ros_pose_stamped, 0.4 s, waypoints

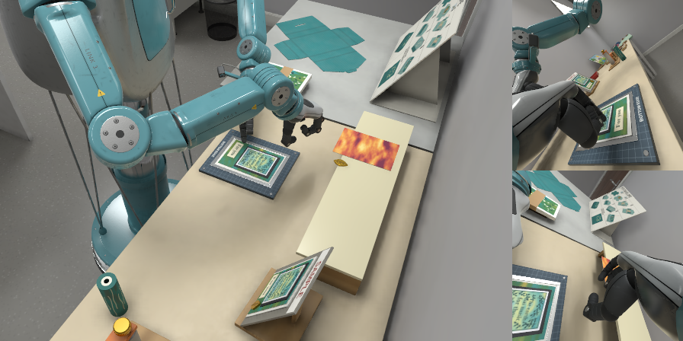R 491 -189 112, 3 0 -100, 77 64 2, 17, tips 17 24 106, 17 69 107, 6 43 74. L 356 -128 46, 4 -41 -91, -8 91 -41, 0, tips 21 -44 80, 18 -47 124, 6 -43 74. Base. Camera 441 -908 764, -5 68 -73, 99 10 3
right_pose: {position: {x: 0.4907, y: -0.1895, z: 0.1124}, orientation: {x: 0.424, y: 0.906, z: 0.004, w: 0.012}}
right_gripper: {position: 0.0173}
right_thumb: {thumb_x: 0.0166, thumb_y: 0.0241, thumb_z: 0.1065}
right_index: {index_x: 0.0170, index_y: 0.0694, index_z: 0.1074}
right_middle: {middle_x: 0.0063, middle_y: 0.0434, middle_z: 0.0741}
left_pose: {position: {x: 0.3558, y: -0.1284, z: 0.0462}, orientation: {x: -0.041, y: 0.977, z: -0.210, w: 0.010}}
left_gripper: {position: 0.0000}
left_thumb: {thumb_x: 0.0210, thumb_y: -0.0442, thumb_z: 0.0804}
left_index: {index_x: 0.0176, index_y: -0.0473, index_z: 0.1244}
left_middle: {middle_x: 0.0061, middle_y: -0.0433, middle_z: 0.0741}
base: {forward: 0.0000, left: 0.0000, turn_left: 0.000}

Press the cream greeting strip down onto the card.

right_pose: {position: {x: 0.5638, y: -0.2105, z: 0.1183}, orientation: {x: 0.237, y: 0.972, z: 0.000, w: 0.002}}
right_gripper: {position: 0.0171}
right_thumb: {thumb_x: 0.0167, thumb_y: 0.0242, thumb_z: 0.1058}
right_index: {index_x: 0.0170, index_y: 0.0694, index_z: 0.1073}
right_middle: {middle_x: 0.0063, middle_y: 0.0433, middle_z: 0.0734}
left_pose: {position: {x: 0.3353, y: -0.1379, z: 0.0278}, orientation: {x: -0.035, y: 0.978, z: -0.206, w: 0.010}}
left_thumb: {thumb_x: 0.0212, thumb_y: -0.0445, thumb_z: 0.0808}
left_index: {index_x: 0.0173, index_y: -0.0466, index_z: 0.1243}
left_middle: {middle_x: 0.0057, middle_y: -0.0437, middle_z: 0.0742}
base: {forward: 0.0001, left: -0.0001, turn_left: 0.000}
